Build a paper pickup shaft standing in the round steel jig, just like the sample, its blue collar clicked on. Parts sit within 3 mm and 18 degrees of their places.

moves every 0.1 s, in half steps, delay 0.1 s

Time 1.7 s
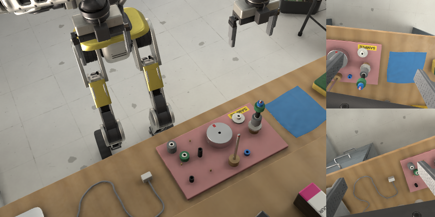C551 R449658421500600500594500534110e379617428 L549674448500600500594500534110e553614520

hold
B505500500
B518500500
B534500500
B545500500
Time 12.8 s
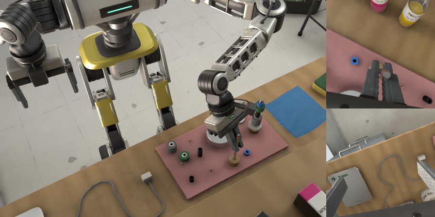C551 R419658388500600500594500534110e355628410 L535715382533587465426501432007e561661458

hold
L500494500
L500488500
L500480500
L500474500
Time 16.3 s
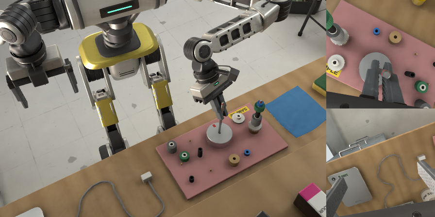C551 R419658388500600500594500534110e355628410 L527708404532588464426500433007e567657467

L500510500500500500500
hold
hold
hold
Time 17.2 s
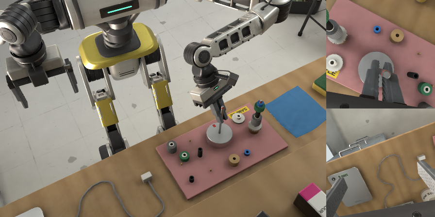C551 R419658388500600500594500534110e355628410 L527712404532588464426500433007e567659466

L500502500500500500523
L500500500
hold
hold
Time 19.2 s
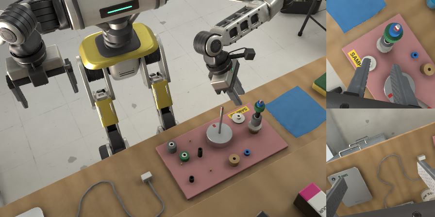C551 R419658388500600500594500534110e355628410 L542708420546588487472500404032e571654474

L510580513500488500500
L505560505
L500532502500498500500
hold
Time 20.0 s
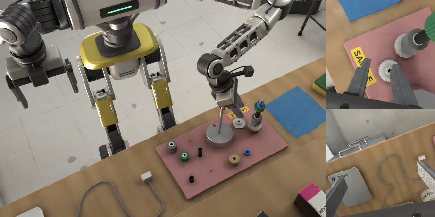C551 R419658388500600500594500534110e355628410 L544726423548588492483500401032e571663475

hold
L500474498
L499446496500498502500e502474502
L499428494501492506500e502464502
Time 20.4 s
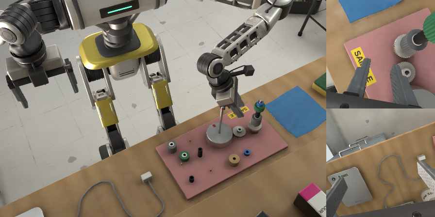C551 R419658388500600500594500534110e355628410 L545724423547588491483500401032e571662475

L498428490502486512500e502468498
L497462478501472522500e499486492
L495498466501460532500e496504486
L494516460498454537500e496510490
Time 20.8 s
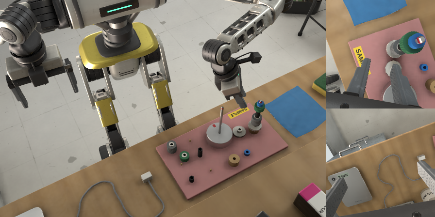C551 R419658388500600500594500534110e355628410 L544711420539592497495499400032e571656475

L494522460496454537500
L493538467494462529500
L494554475493474521500
L498560486496486511500
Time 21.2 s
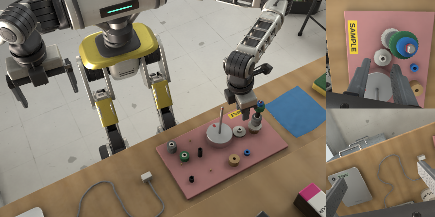C551 R419658388500600500594500534110e355628410 L542716412513599504528501404032e570659472

L501554496
L500532500
L500510500
hold
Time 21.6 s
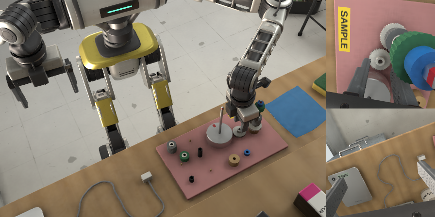C551 R419658388500600500594500534110e355628410 L542727410508600503534500406032e569664472

hold
hold
L500514502
L500526500
L500530500
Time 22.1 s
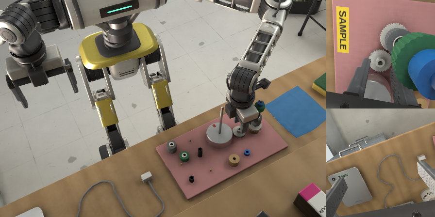C551 R419658388500600500594500534110e355628410 L542729410508600503534500406032e569665472

L500524500498500500493
L500518500
L500510500
L500504500
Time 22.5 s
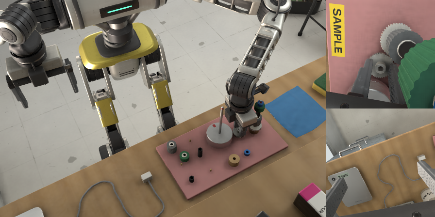C551 R419658388500600500594500534110e355628410 L542734410508600502534500406025e569667472

hold
L500500500500500500475
hold
hold
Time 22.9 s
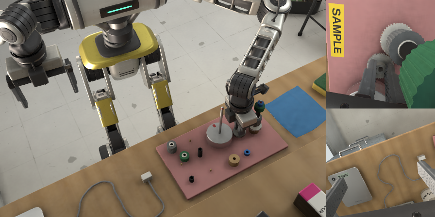C551 R419658388500600500594500534110e355628410 L542734410508600502534500406014e569667472

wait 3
L500494500
L500486500
L500474500
L500462500
L500446500
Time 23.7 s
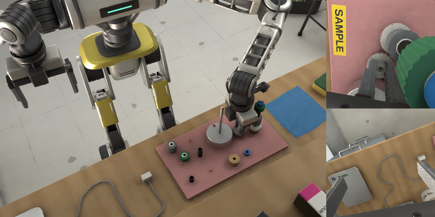C551 R419658388500600500594500534110e355628410 L542731410508600502534500406014e569666473

L500434502502504500500
L498440514502522500500
L494454527500540500500
L493474535500552500500
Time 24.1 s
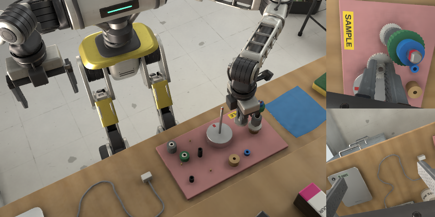C551 R419658388500600500594500534110e355628410 L542719411509600502527500404014e571661474

L492492538500558500500
L492508538500560500500e512492537
L494524537502556500500
L494552529502546502500
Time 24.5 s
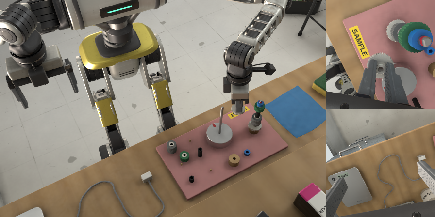C551 R419658388500600500594500534110e355628410 L540716419509600498485499401014e573659482

L496576523500534502500
L498570512500520500500
L499550506500508500500
L498526502
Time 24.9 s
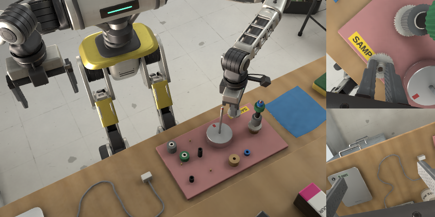C551 R419658388500600500594500534110e355629410 L540729425508600497459500409014e574664486

hold
L500500500
hold
L500500500500502500500
L500504500
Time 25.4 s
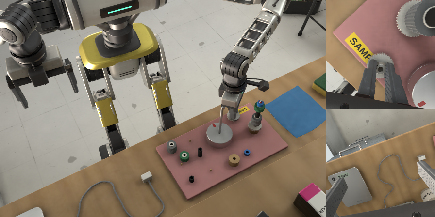C551 R419658388500600500594500534110e355629410 L539733425508600497458500409014e574665486

L500506500
L500506498
L500506500
hold
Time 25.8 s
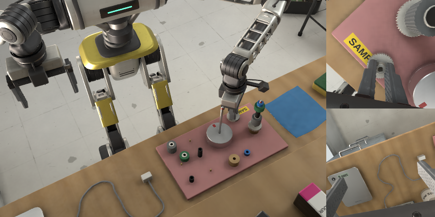C551 R419658388500600500594500534110e355629410 L539734425508600496457500410014e574665486

hold
hold
L500500498500500500518
hold
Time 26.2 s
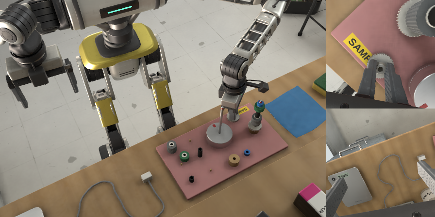C551 R419658388500600500594500534110e355629410 L539734425508600497457500410016e574665486

L500500500
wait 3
L500478500
L502458500497498496500
L502462500493488483500
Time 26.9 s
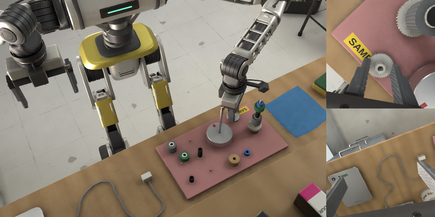C551 R419658388500600500594500534110e355629410 L539733425508600497457500410032e574665486

L502480500489478469500
L504492497488474461500
L504496499488474459500
L504498501490478465500
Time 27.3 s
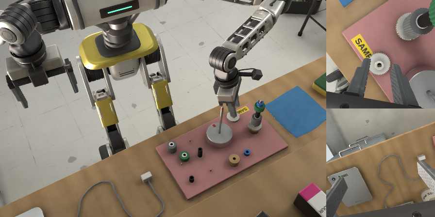C551 R419658388500600500594500534110e355629410 L540727425528596492470500405032e573664482

L502498502494484475500
L500498500496492486500
L500500500499498494500
hold
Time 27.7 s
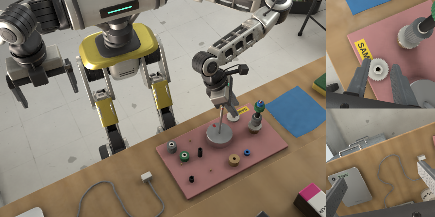C551 R419658388500600500594500534110e355628410 L541726425547588491482499402032e570666474

hold
hold
L500512500e500496498
L500526500
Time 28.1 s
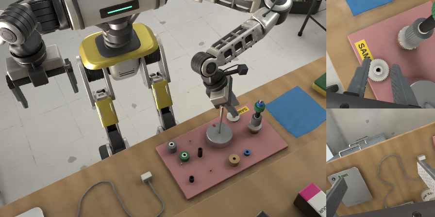C551 R419658388500600500594500534110e355629410 L541727425548587491482500402032e570666474

L500528498
L500526500500500502493
L500518500
L500510500
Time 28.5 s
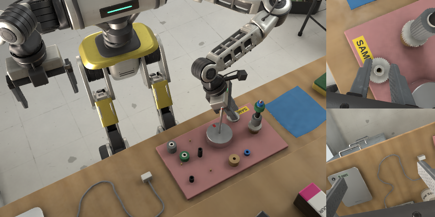C551 R419658388500600500594500534110e355628410 L541733425547588491482500402025e569667473

hold
hold
L500500502500500500475
hold
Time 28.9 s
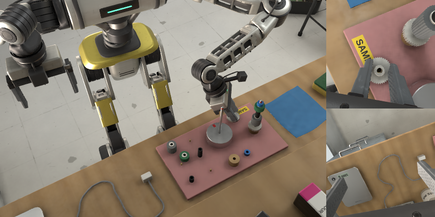C551 R419658388500600500594500534110e355628410 L541733425547588491482500402015e569668473

hold
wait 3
L500494500
L500486500
L500474500
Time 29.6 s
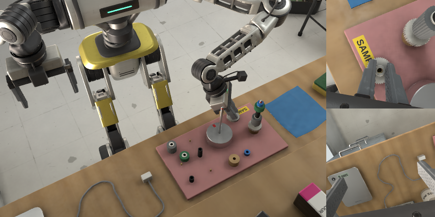C551 R419658388500600500594500534110e355628410 L541733425547588491482500402015e569668473

L500462498
L500446498500504500500
L499434496500510500500
L494430489500528500500
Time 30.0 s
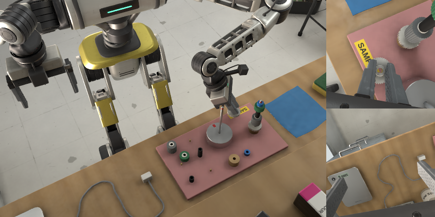C551 R419658388500600500594500534110e355628410 L541725425547588491481500402015e570665474

L491432483502548498500
L491436479500558498500
Re500500500 L489438480500560500500e512464537
L487438480500558500500
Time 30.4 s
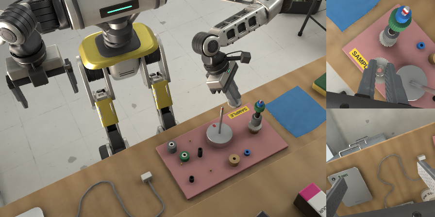C551 R419658388500600500594500534110e355628410 L539710421542587476451500413015e572658479

L487438480500558500500
L487440480500558500500
L487446482500556500500
L490460485500546500500
